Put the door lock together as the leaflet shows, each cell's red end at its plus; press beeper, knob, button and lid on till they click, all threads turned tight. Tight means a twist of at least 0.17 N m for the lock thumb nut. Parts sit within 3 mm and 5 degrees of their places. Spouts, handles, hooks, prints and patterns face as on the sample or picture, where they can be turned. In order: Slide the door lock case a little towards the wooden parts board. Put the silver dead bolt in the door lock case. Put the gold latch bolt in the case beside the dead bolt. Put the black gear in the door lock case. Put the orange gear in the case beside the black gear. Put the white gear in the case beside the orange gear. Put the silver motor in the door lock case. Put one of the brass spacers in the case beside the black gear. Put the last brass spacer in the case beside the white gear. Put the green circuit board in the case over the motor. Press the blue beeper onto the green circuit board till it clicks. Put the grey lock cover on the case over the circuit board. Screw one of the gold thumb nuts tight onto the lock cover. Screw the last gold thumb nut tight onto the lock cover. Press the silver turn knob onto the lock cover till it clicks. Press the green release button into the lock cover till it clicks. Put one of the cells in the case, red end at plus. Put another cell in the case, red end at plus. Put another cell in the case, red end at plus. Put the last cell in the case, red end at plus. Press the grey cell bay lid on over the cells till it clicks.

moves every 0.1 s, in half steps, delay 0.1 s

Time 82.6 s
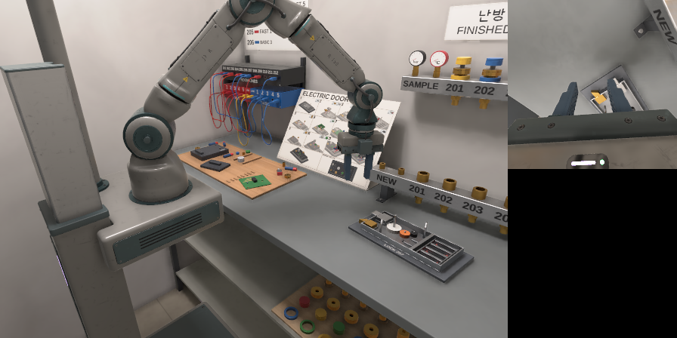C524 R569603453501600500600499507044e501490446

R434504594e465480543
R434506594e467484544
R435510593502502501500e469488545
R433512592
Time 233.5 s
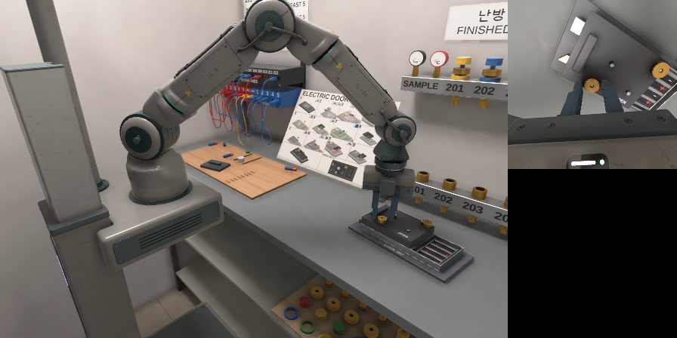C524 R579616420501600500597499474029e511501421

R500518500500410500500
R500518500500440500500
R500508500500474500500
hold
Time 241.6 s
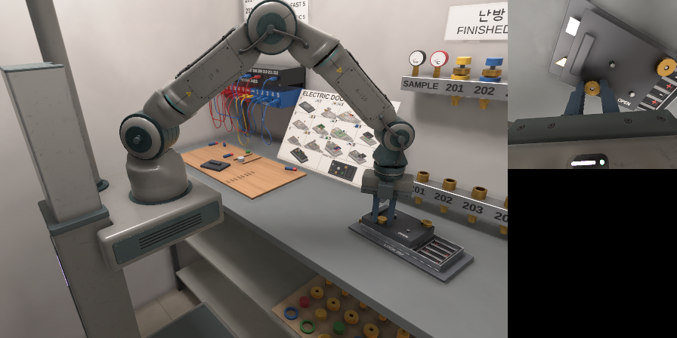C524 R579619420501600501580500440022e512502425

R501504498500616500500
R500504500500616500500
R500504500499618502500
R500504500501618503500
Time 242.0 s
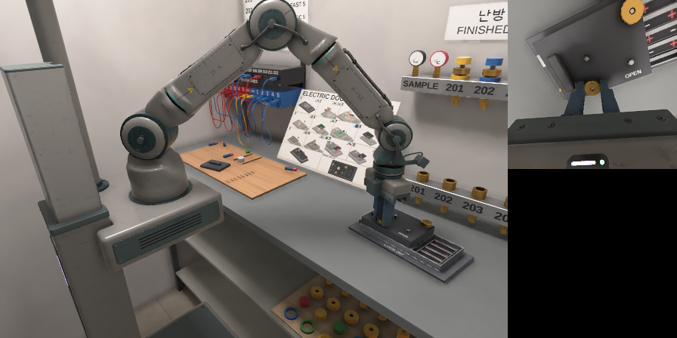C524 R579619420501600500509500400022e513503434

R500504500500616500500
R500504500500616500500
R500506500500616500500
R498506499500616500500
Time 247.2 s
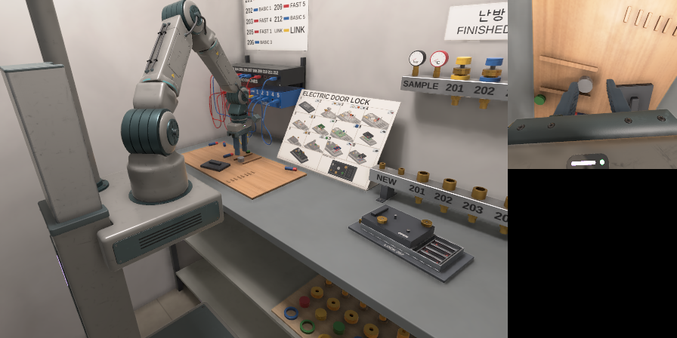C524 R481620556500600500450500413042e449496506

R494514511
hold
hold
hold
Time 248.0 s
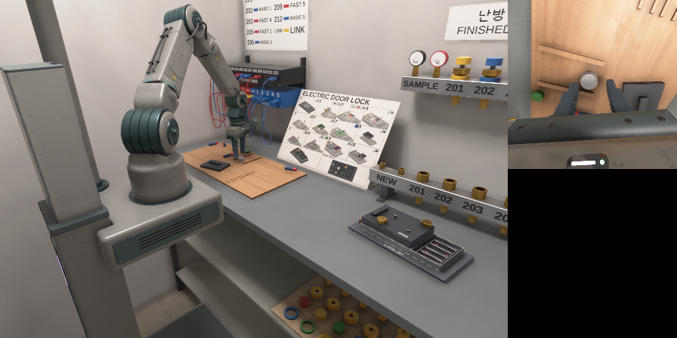C524 R481624558500600500451500413042e450499509

R503528503
R500522500
R501512498
R501506498
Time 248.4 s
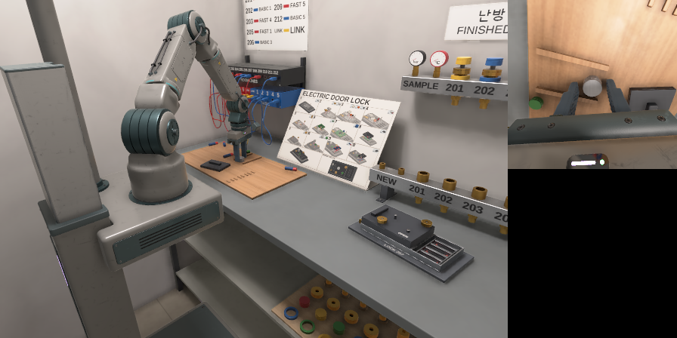C524 R481628559499600500450500413042e451502511

hold
hold
hold
R500498500500500500477
hold
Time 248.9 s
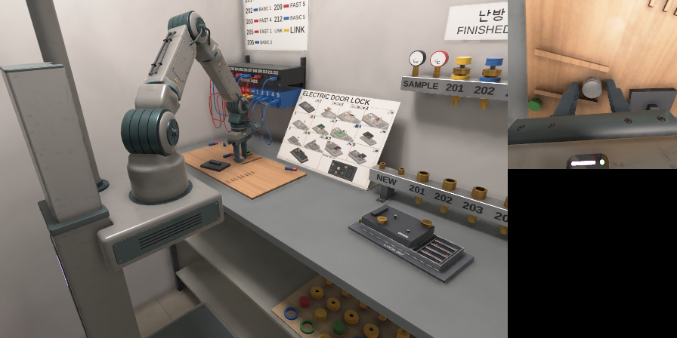C524 R481628559500600500450500413036e451502511

R500500500
hold
R504490495
R510472488500498500500
R524458470500494500500
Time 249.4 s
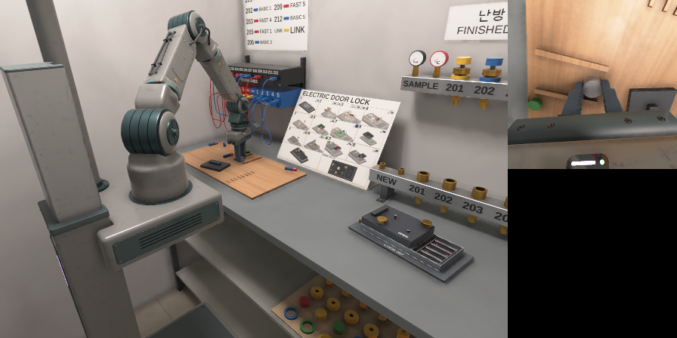C524 R482627558500600500451500413027e451500509

R545454443500490500500
R562460423500488500500
R572468414500486500500
R570476413500486500500
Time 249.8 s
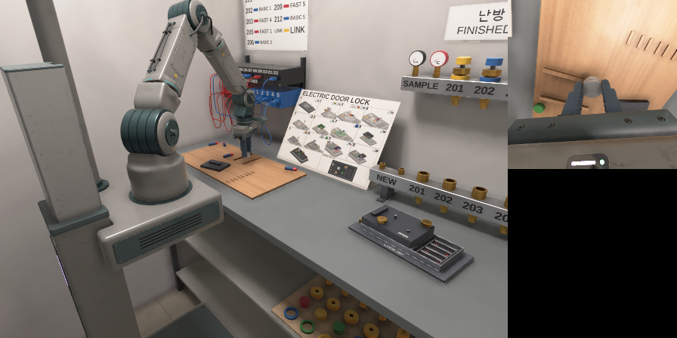C524 R492618546500600501457501410027e458491499

R570480411500486500500
R572482412498484499500
R572484412498484499500
R570486413500486500500
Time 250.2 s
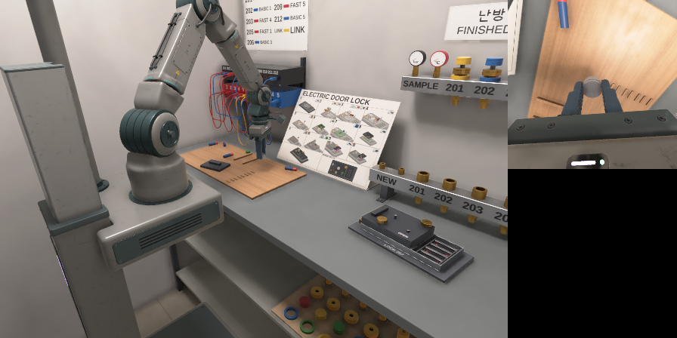C524 R507614527500600501468501405027e467486488

R570486411500486500500
R572488412500486500500
R572490412500486500500
R572492412498486499500
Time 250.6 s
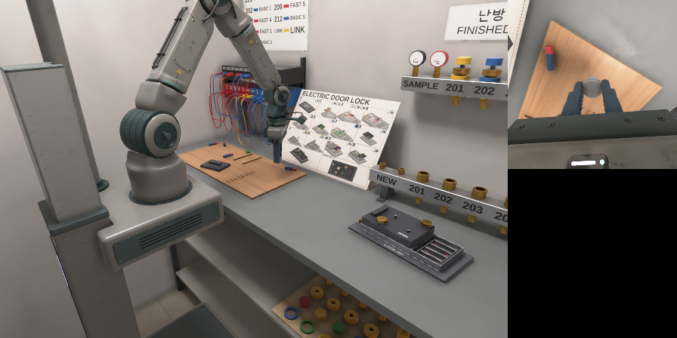C524 R522611508500600501478501403027e477483478

R572492412498484499500
R572492412500484500500
R574494412500486500500
R572494412500486500500
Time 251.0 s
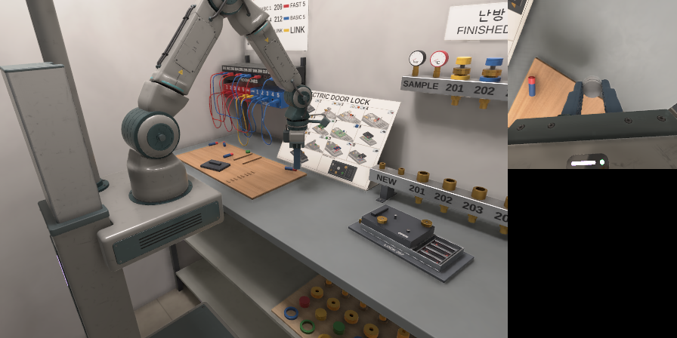C524 R537610489500600501489501401027e485484468

R572496412500486500500
R572496412500486500500
R572498412498486499500
R574498412499484497500
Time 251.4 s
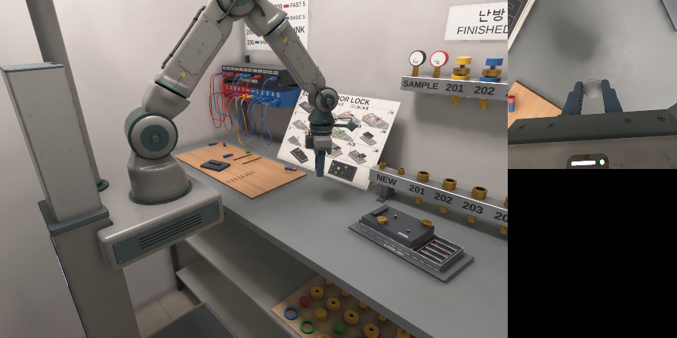C524 R553609470500600501499501400027e494486458

R572500412500484500500
R573500410500486500500
R572502412500486500500
R574502412501486498500
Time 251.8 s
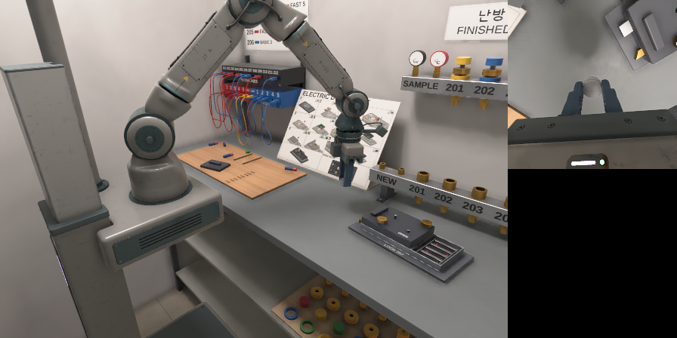C524 R568609451500600500510500401027e503492447

R574504412499486497500
R572510414498486499500
R568514419500486500500
R555518433501488498500
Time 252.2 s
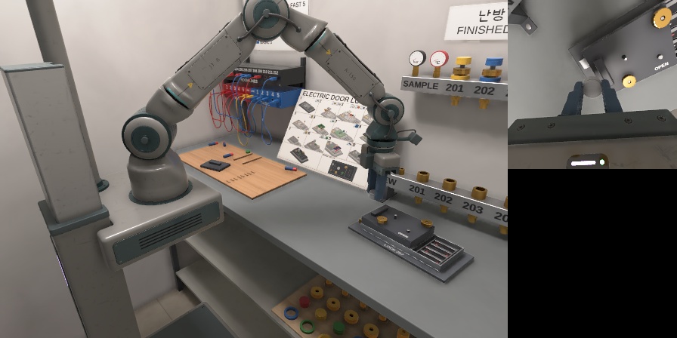C524 R583610433500600500521500402027e512502437

R535520457501492498500
R517516480
R506508494
hold
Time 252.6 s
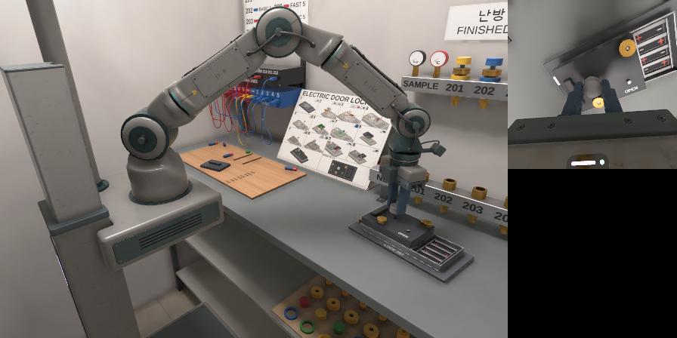C524 R590614425501600500525500403027e516507433

hold
hold
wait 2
R498502499
R499504497
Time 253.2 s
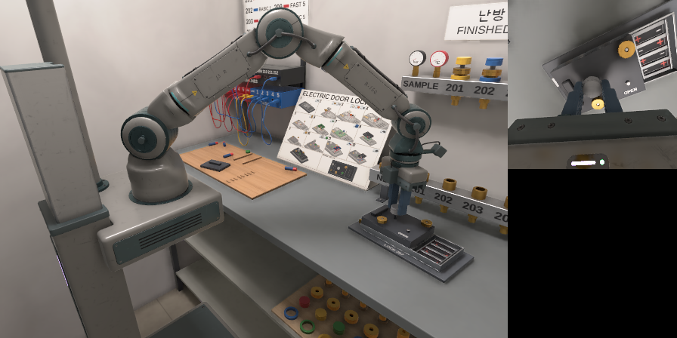C524 R590614425501600500525500403027e516507433

R499506497
R498510499
R497512501
R500512500
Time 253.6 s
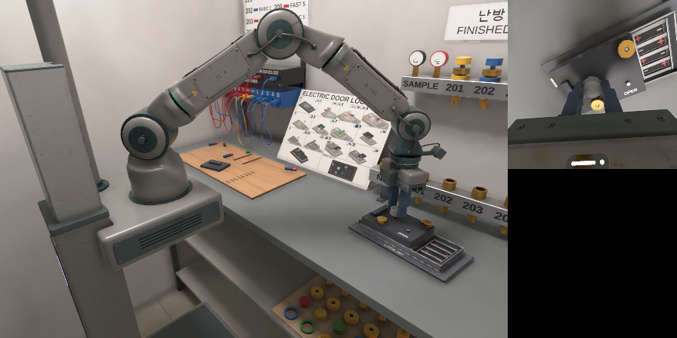C524 R589616424501600500525500403027e516508433

R500512500
R500512500
R500510500
R500510500
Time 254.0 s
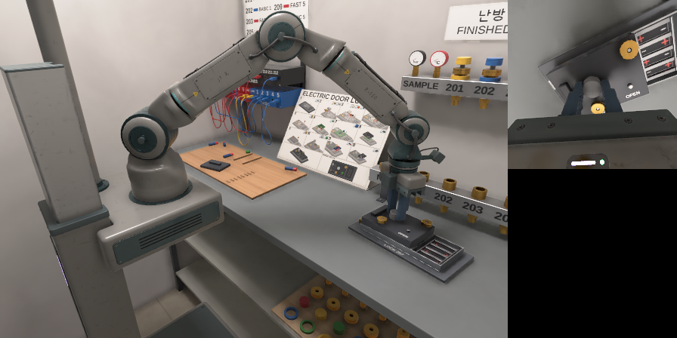C524 R589618424501600500525500403027e517509433

R500516500
R500520500
R500526500
R500530500
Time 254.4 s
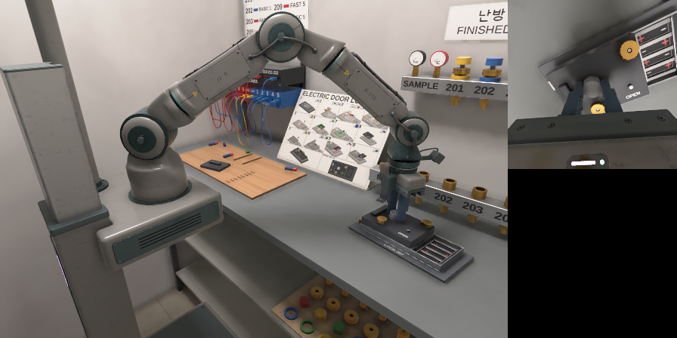C524 R589618424501600500525500403027e517509433

R500534500
R500540500
R500542500
R500548500
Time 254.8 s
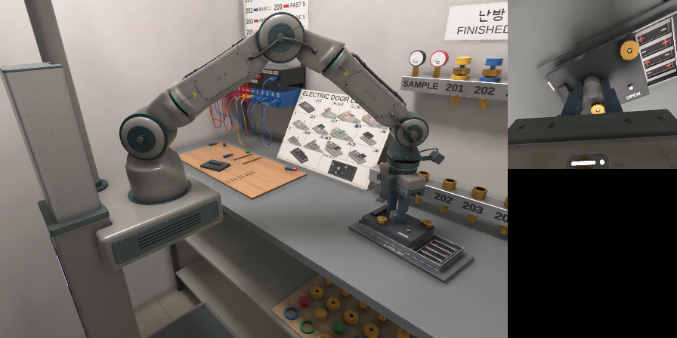C524 R589618424502600500525500403027e517509433

R506504500500500500500
R502502501499500502500
hold
hold
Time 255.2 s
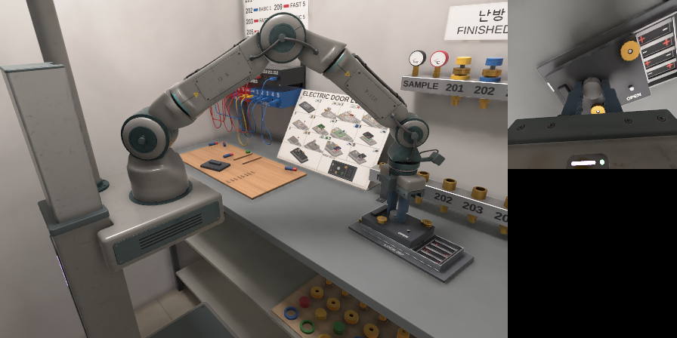C524 R589619424501600500525500403027e517509433

hold
hold
R500500500
R500498500
R500496500
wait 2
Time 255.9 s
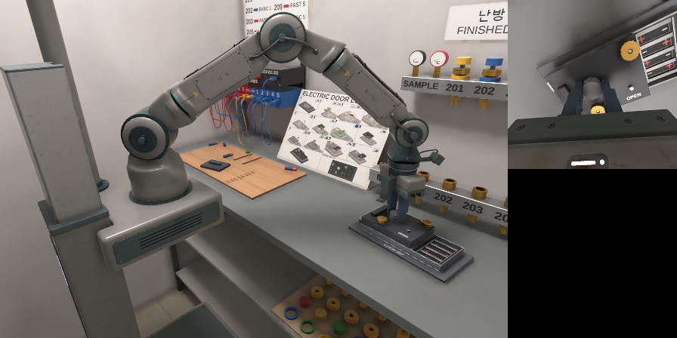C524 R589619424502600500525499403027e517509433

R500500500500500500500
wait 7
R500500500500500500510
hold
hold
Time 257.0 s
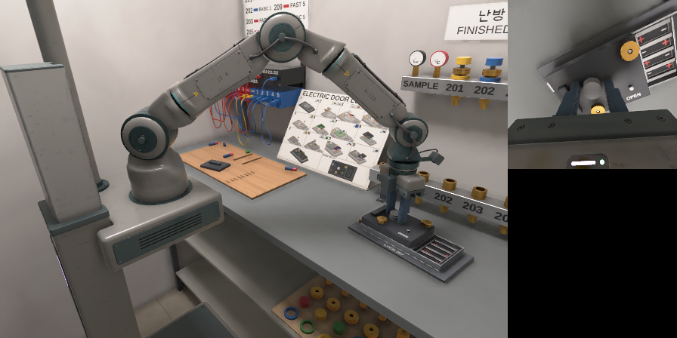C524 R589619424502600499525499403037e517509433

hold
R499494502
R497474503501498503500
R489454513502496501500
R468452542504490499500
R445462575507486498500
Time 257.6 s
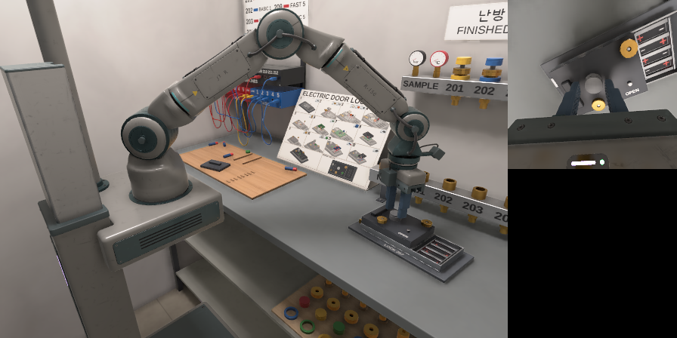C524 R588613426501600500527500404037e513503434

R433474592507482498500
R432482596507482498500
R432490596507482498500
R432492596508482496500
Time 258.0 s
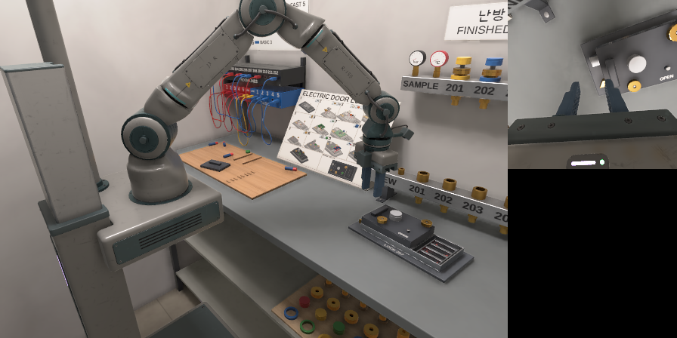C524 R574607446503600506539504408037e504492440

R432494596508482496500
R430494593508482496500
R432496594508482496500
R432498594508482496500
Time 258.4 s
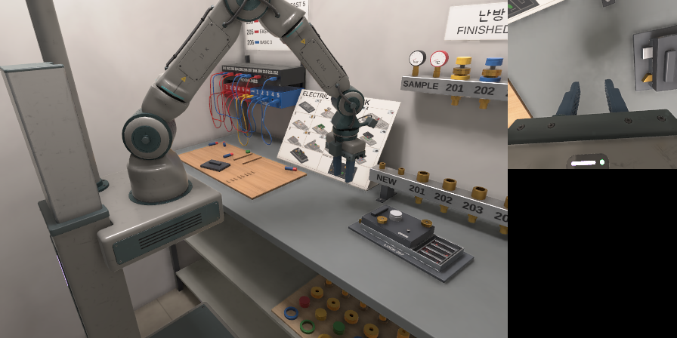C524 R560606466505599511551507414037e495485445

R432500594508482496500
R432500596508482496500
R432500596508482496500
R432500594508482496500
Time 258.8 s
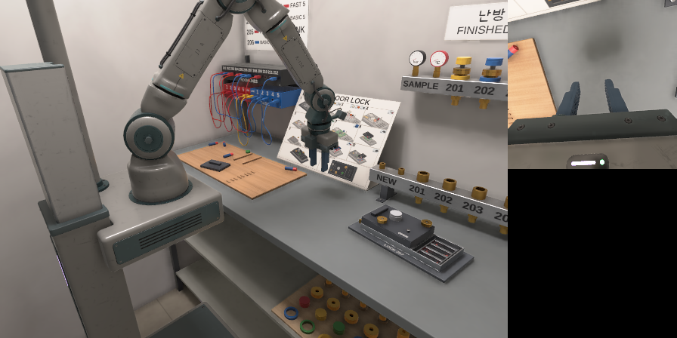C524 R546606486507598517562510422037e489481451

R434502594506482494500
R434504594506482494500
R434504596506482494500
R434504594508482494500
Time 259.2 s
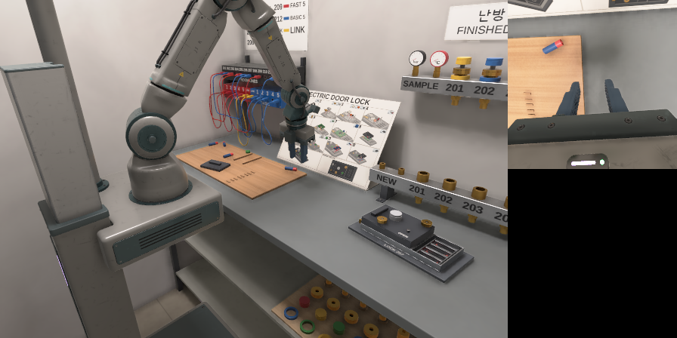C524 R532607506508597522572510431037e485480459

R434504596508482494500
R434506594506482494500
R434508596506484494500
R434508594506484494500
